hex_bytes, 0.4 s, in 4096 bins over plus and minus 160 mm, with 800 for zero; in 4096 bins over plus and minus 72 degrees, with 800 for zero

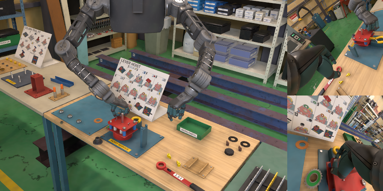R -111 864 1390, 1 100 0, 95 -1 30, 3, tips 18 35 105, 18 63 108, 6 44 71, -10 40 63. L 168 732 1177, 0 100 1, 93 -1 37, 17, tips 15 -25 125, 15 -70 125, 6 -43 74, -10 -40 66. Base. Camera 947, 1 46 89, 100 -2 0

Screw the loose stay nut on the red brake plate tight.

8027F78018027FD934FFF8008008008047F37FE8008017D98008017DA800800800800800800D38800800800800800800800800800800800800800800800
